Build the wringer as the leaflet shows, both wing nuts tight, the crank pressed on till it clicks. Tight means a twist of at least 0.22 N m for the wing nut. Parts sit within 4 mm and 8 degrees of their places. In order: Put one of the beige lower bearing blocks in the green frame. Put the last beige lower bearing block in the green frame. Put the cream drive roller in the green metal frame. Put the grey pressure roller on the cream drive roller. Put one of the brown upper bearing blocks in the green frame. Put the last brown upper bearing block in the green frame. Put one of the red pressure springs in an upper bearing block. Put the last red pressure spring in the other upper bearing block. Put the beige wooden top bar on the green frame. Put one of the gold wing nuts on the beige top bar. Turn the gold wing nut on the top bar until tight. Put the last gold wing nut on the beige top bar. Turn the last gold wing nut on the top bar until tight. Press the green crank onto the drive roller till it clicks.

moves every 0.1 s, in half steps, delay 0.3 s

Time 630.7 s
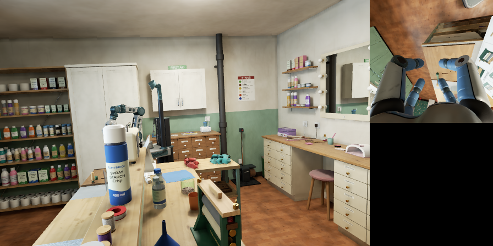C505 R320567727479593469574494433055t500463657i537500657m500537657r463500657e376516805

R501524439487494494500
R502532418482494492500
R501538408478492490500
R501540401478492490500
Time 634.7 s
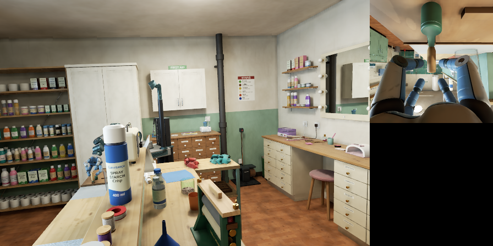C505 R323615625515544412575437481055t500463657i537500657m500537657r463500657e333550739

R500516500
R500510500501500498500
R500504500
hold
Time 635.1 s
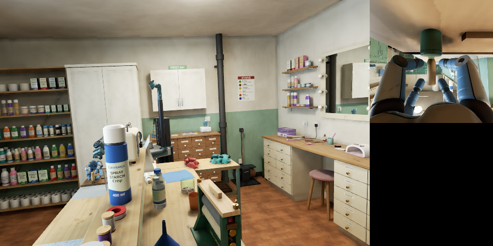C505 R323622625515544412575437481055t500463657i537500657m500537657r463500657e332554737

hold
hold
Rt500505500i495500500m500496500r504500500
hold
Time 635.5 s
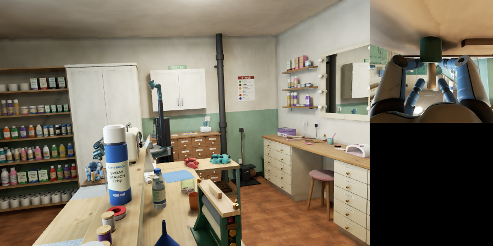C505 R323623625515544412575436481055t500463657i537500657m500537657r463500657e332555737

Rt500505500m500496500
Rt500505500i495500500m500496500r504500500
Rt500505500i496500500m500496500r504500500
Rt500505500i496500500m500496500
Rt500505500i495500500m500496500r504500500
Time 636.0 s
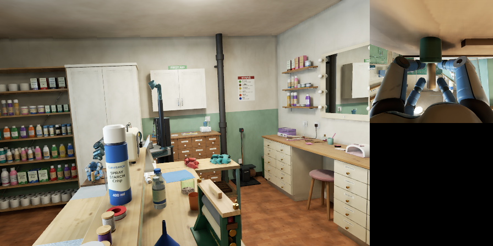C505 R323623625515544412575436481046t500468657i533500657m500533657r466500657e332555737

Rt500505500m500496500r504500500
Rt500505500i495500500m500496500
Rt500499500i495500500m500496500r504500500
Ri501500500m500496500r504500501
